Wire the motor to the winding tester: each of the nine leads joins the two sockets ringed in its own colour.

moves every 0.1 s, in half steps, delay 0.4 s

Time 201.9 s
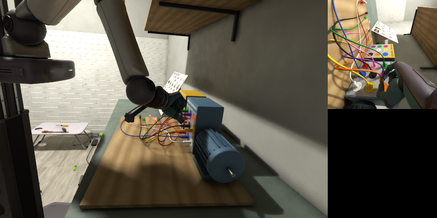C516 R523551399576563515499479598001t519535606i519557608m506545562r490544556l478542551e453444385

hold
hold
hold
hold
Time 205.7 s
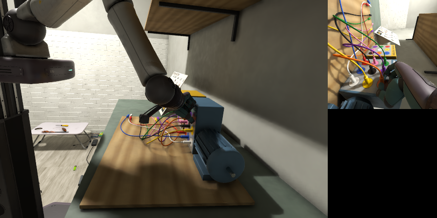C516 R532551399574564521487483598001t520536606i519557608m506545562r490543556l478542551e456449388

R494500502t500496500i499504500
R481500501t500495501i499505500
R466502500t500496500
R458502500t500499500i499503500m500499502r500499502l500499501
R461502500t499500500m500499506
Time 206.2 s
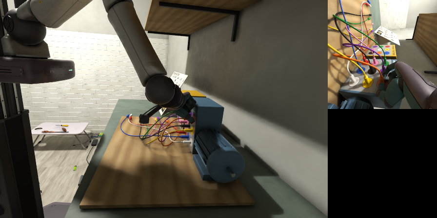C516 R532552399574564521487483598003t520534606i519559608m506545562r490543556l478542551e456449388

R474502501t498501500m500500507r500498506l500499504
Rm500500506r500499504
Ri500500499m500500506l501499506
Rt499500500m500499505r500500502
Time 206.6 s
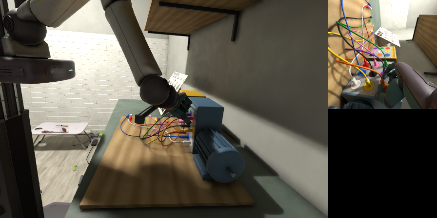C516 R526552399574564521487483598009t520530606i518563608m506544563r490542557l478541551e455446387

Rr500500502l501499504
Rr500500502
Rr500500502
Rr500500502l500500501
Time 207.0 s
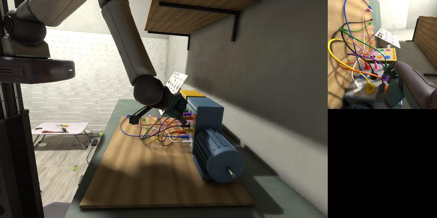C516 R524552399574564521487483598008t518531606i518563608m506544573r490541561l478540557e454446387

Rr500500502
hold
hold
Rt500505500i500495500
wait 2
Ri501495500
Rt500496500i501495500
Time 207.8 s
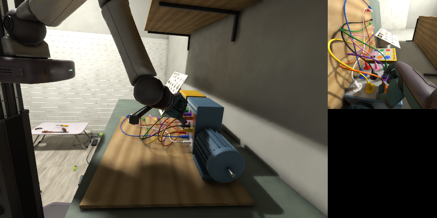C516 R524552399574564521487483598008t518531606i518563607m506543574r490541565l478539560e454446387

Rt500496500
Ri500495500
Rt500501499i500499499
Rt500505498i500497498m500500498r500500499l501500498
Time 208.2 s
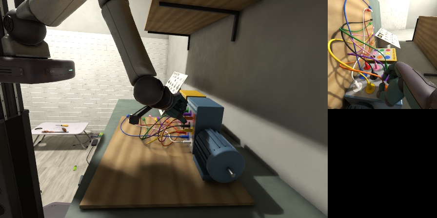C516 R524552399574564521487483598000t518535606i519556608m507543574r490541565l478539560e454446387

Rt501508497i501496496m500500497r500500497l501500497
Rt501508497i501494497m500500497
Rt501506498i501495498m500500497r500500497l501500497
R500498500m500500497r500500497
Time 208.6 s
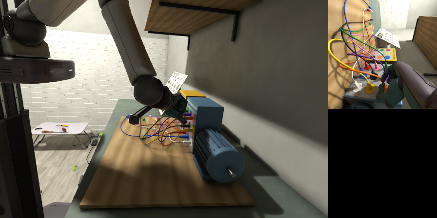C516 R524552400574564521487483598000t518534605i519553607m507543574r490541565l478539559e454446387

R504496499m500500497l501501498
R510496500t500503499i500497499m500500497r500500497l500500498
R513496501m500500497l500500498
R516496501t500504499m500500497r500501497l500500498
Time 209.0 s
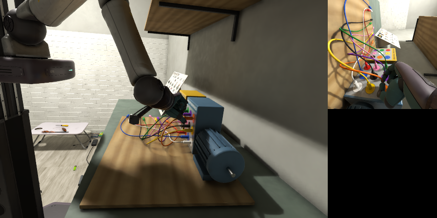C516 R524552399574564521487483598000t518536605i519552607m507543570r490541562l479539556e454446387

R517496503i501496498m500500497l500501498
R519494503t500505499i501495498m500501498
Rt499506499i501494498m500501498r500501499l500501499
Ri501493498l500501499
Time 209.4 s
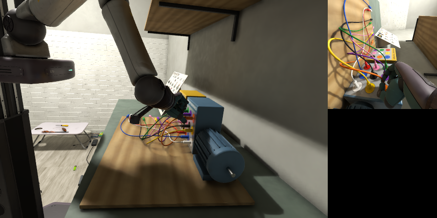C516 R525552399574564521487483598000t519537604i519552607m507544566r490541559l479539553e455447387

Rt499506499m500501499r499501499
Rr499501499l500501499
hold
hold
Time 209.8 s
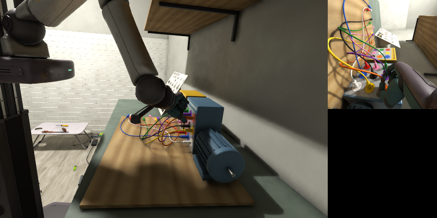C516 R525552399574565521487483598000t519537604i520552606m507545563r490542557l478541552e455447387

R517498503
hold
R518500502
hold
hold
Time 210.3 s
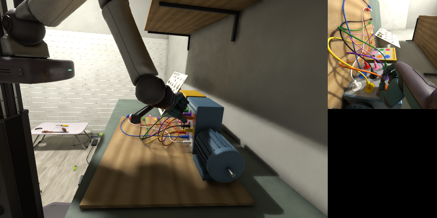C516 R525552399574564521487483598000t520537604i520552606m507545563r490543556l478542551e455447387

hold
R506498501i500495498
R502498499t499502500i500500499m500499504r500500502l500500502
R500498500t499496503i499509501m500499506r500498507l501497504
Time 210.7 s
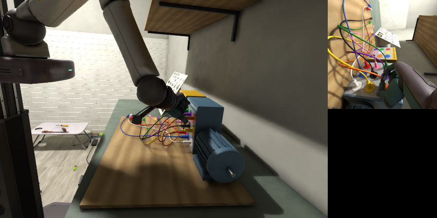C516 R526552399574564521487483598000t519537604i520551607m507545563r490543556l478542551e455447387

R497496500t498493502i498512501m500498509r500498506l501498506
R496492501t498492502i498511501m499499508r500499503l500499504
R492486503t498493502r500500502l500500502
R475478517t500498500i500502500r500500502l500500502
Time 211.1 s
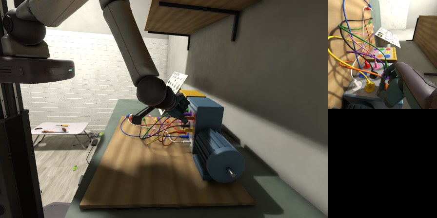C516 R526553399574564521487483598000t519537604i520554607m507544566r490542558l478541553e455447387

R460470537500502503500
R453478572498516511500i500499500r500500502
R453492601496530522500r500500502l501500501
R460508613496542532500l501500501
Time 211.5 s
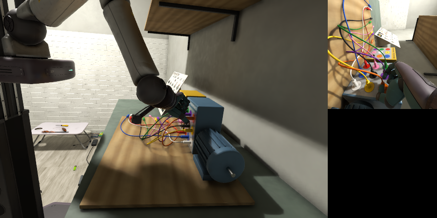C516 R525551400574564521487483598010t517529607i518565608m506543574r490541563l478540557e454445387

R468516608497548538500
R473520594500550542500l500500501
R479520585504552541500
R482518579507552541500
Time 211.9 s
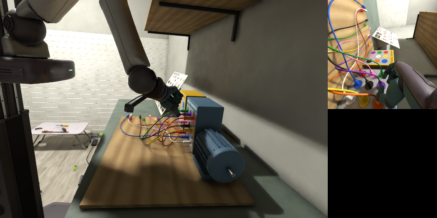C516 R518549412570570512500484599009t518530606i518564608m506543574r490541565l478539558e451433397

R485520576510552539500
R485520576515550539500
R487522575516550537500
R488522574520552535500
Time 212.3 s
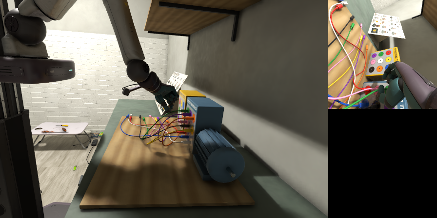C516 R513553429551586493534488593009t518530606i518564608m506543574r490541566l478539559e449428409

R488524574523552533500
R489526576526552531500
R492530576529552528500
R494534582530552525500
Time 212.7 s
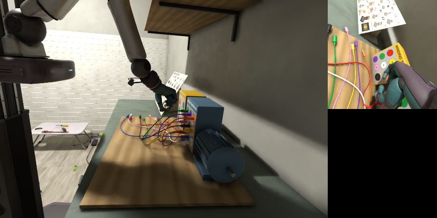C516 R510557442526596489564492577009t518530606i518564608m506543574r490541566l478539560e450428418

R496540588530550523500
R506550596530546518500
R515560595526538513500
R524558569517524507500
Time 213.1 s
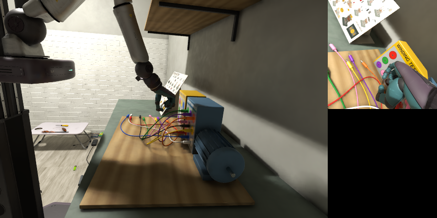C516 R508563456504600500586496551009t518530606i518564608m506543574r490541566l478539560e452432426

R525544536509512503500
R518524509
hold
hold
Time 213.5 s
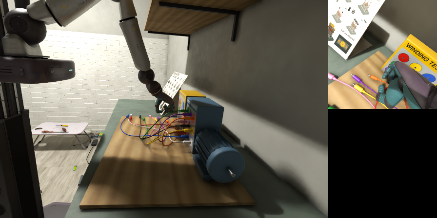C516 R510574476495598518597500525009t518530606i518564608m506543574r490541566l478539560e456443438

hold
hold
hold
hold
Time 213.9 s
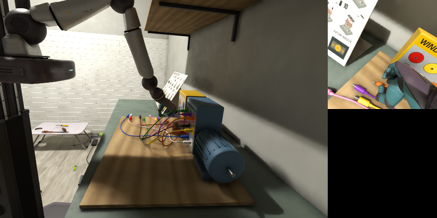C516 R512577477495598520597500523009t518530606i518564608m506543574r490541566l478539560e458446438

hold
hold
hold
R498498497
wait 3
R500510503500504500500
R500522507502508499500
R499534508502508499500
R501536504
R499528498
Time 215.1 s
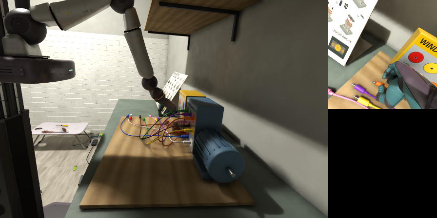C516 R512577477495598520597500523009t518530606i518564608m506543574r490541566l478539560e458447438

R499518498
hold
hold
hold
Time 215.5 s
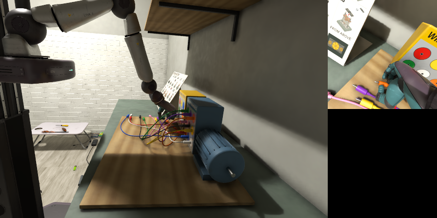C516 R512584478496598521598500519009t518530606i518564608m506543574r490541566l478539560e459452442

hold
hold
Rt500505500i500495500
hold
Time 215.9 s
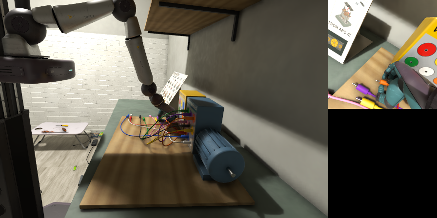C516 R512584478496598521598500519009t518530606i518564608m506543574r490541566l478539560e459453442

Ri500495500
Rt500503500i501495500
Ri501495500
Rt500498500i501495500
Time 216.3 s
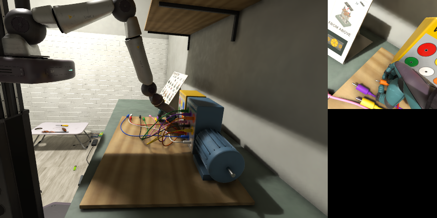C516 R512584478496598521598500519005t518532606i518561608m506543574r490541566l478539560e459453442

Rt500502499i500496498
Rt501509496i502491495m500500498r500500498l501500498
Rt502516492i503487491m501500497r500500497
Rt502516492i503486491l501500497
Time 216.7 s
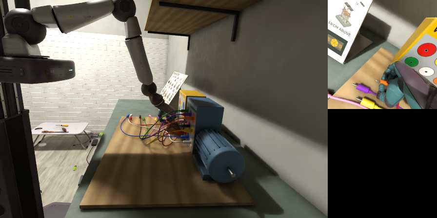C516 R513584478496598521598500519002t518533606i519558608m506543574r490541566l478539560e459453442

R499496498t501514494i502488493m500500497r500500497
R499490498t501508496i502492496m500500497r500500497l501500498
R495486503t500507497i501494497m500500497l500500498
R490486514i501493497m500500497r500500497l500500498
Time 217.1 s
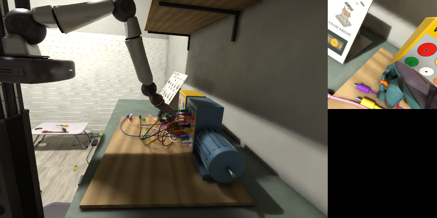C516 R512585478496598521598500519000t518535605i519555607m507543571r490541563l479539557e459453442

R487492526m500500497l500500498
R484498533t501507497m500500497r500501497l500501498
R486504532
R489508522m500501498r500501498l500501498
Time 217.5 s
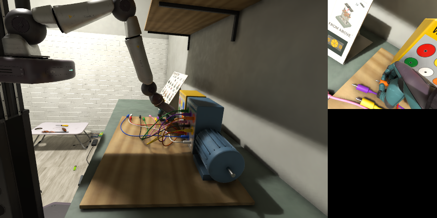C516 R512583479496598521598500519000t518535606i519556608m507543568r490540561l479540555e458452443

R492508513
hold
Rt501509496i502491495m500501499r500501499l500501499
Rt502510495i502490494
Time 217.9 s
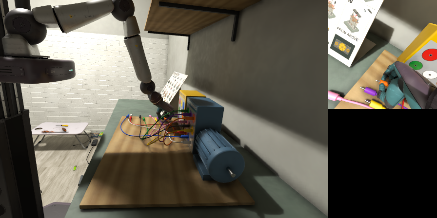C516 R510583484496598521598500519000t518535606i519556608m507543565r490541558l478540553e456452449

Rt502512494i503488493
Rt502513493i502487492r500501499
Rt502514492i503486491
R499498498t503515492i503485491
